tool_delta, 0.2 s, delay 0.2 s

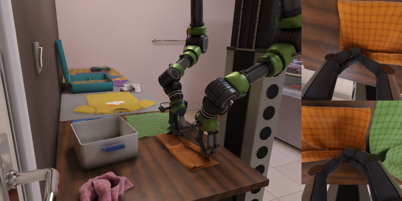R 117 397 881, 2 100 1, -44 0 90, 0, tips 0 -17 143, 12 -7 142, -12 -5 142. L 207 398 697, 9 99 -11, -43 14 89, 0, tips 0 14 141, 12 9 142, -12 6 143. Base. Camera 425, 0 28 96, 100 -1 0

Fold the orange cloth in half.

R497500506500502500500t500522489i500488492m500487492 L498501506500502500500t500482491i500512492m500514491 B500500500
